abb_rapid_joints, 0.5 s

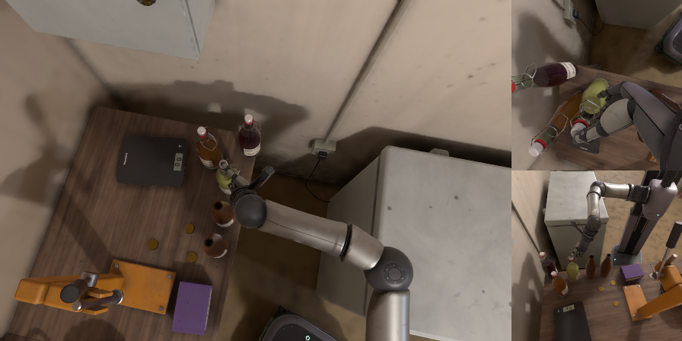R joints 117 68 61 84 73 65 39, 591 -452 217, 86 -39 -34, -37 0 -93, 52, tips 10 -4 105, 12 86 105, 5 36 63, -9 34 55. Torso joints 699. Camera 416 -283 1037, 15 -24 -96, -85 -52 0
MoveAbsJ [117.1,68.3,60.5,84.4,73.2,65.0,39.0], vmax, fine, tool0;
g_MoveTo 52.5;
Set_thumb [10.4,-4.1,104.6];
Set_index [12.4,85.6,104.9];
Set_middle [5.0,36.4,62.5];
Set_ring [-8.5,33.6,55.1];
Set_torso [698.8];

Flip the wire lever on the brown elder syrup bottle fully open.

MoveAbsJ [122.3,71.6,62.4,87.8,72.2,67.2,38.6], vmax, fine, tool0;
g_MoveTo 54.3;
Set_thumb [12.0,-6.3,104.3];
Set_index [12.5,85.0,105.1];
Set_middle [5.1,36.2,62.8];
Set_ring [-8.5,33.6,55.3];
